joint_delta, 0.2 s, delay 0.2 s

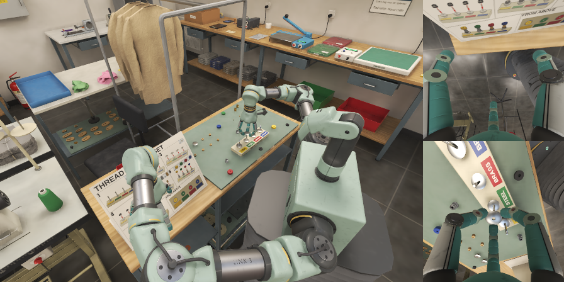R joints 109 82 -97 121 -124 121 83, 354 -423 903, 1 0 -100, -9 100 0, 27, tips 0 -21 147, 20 12 146, -18 10 146. L joints 114 37 -96 90 -113 122 -79, 516 213 1006, 0 0 -100, 0 -100 0, 142, tips 0 82 147, 71 -41 147, -71 -41 147. Torso joints 249. Base. Camera 181 517 1664, 29 -70 -66, -93 -36 -3

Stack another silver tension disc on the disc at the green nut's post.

R494499498500499494504484t500504499i495498498m505497498 L500500500501500500501500 B500500500
